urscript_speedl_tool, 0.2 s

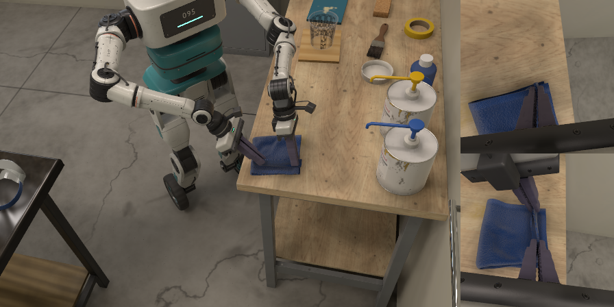R -18 1198 951, 62 77 -15, -23 0 -97, 5. L 93 1208 946, 15 94 -32, -22 -28 -93, 4. Camera 2144, -8 77 63, 100 10 0

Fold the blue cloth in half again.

speedl(in_tool([0.059, -0.081, -0.087, 0.00, 0.00, 0.00]), a=5) # right
rq_move(255) # right
speedl(in_tool([0.011, -0.052, -0.122, 0.00, 0.00, 0.00]), a=5) # left
rq_move(253) # left
